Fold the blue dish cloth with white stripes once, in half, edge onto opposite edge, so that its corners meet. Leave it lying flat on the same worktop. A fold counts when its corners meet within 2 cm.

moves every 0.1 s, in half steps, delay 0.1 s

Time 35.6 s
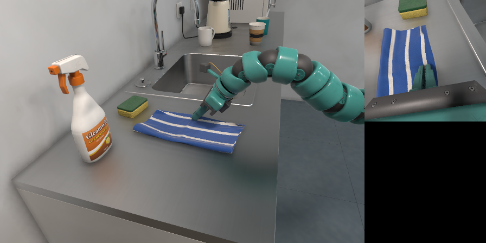C533 R505607421440577523536500593005e593580395

hold
hold
R501498497
R500498496
R500498496500500500506
R501498495
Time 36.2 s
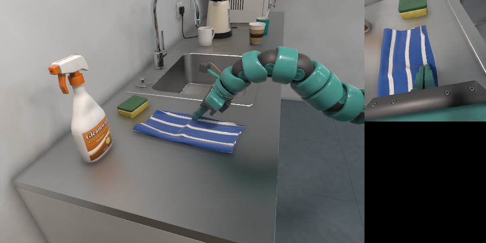C533 R505607421440577523536500593002e593580395

R500498493
hold
R499498494
R499500494
R500500493
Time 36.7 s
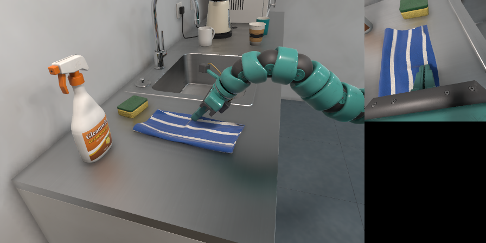C533 R504607420440577523536500593002e592580395

hold
R500498493
hold
R500498496
hold
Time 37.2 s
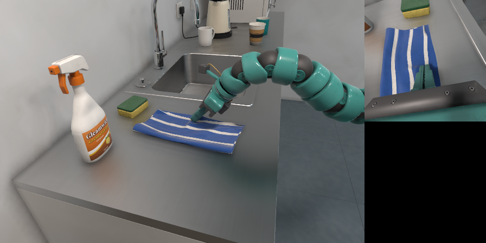C533 R504607419440577523536500593002e592580394

R501498497
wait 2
R500490496
R501480495
R500472493
R499466494
R498460497
